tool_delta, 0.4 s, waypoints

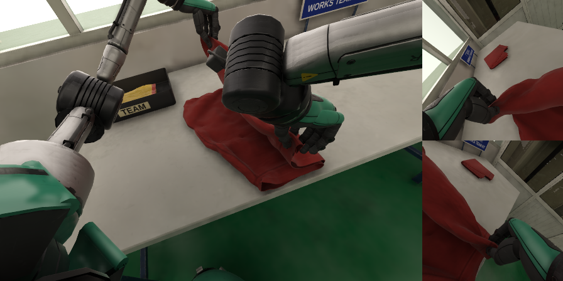R 120 257 220, 5 100 4, 87 -6 49, 0, tips 16 37 124, 22 52 126, 3 51 126, -13 47 122, -28 49 109. L -22 167 589, 12 99 5, -88 13 -46, 0, tips 16 -37 124, 21 -51 126, 3 -50 125, -12 -47 122, -28 -49 110. Base. Head 33 33. Camera 1161, -11 72 68, 99 15 0

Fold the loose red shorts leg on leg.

R500504499500500500500t504534483i497477489m501488494r500500500l500500500 L500497499500500500500t504465482i497522489m501509495r500499500l500500500 B495503499 E500500
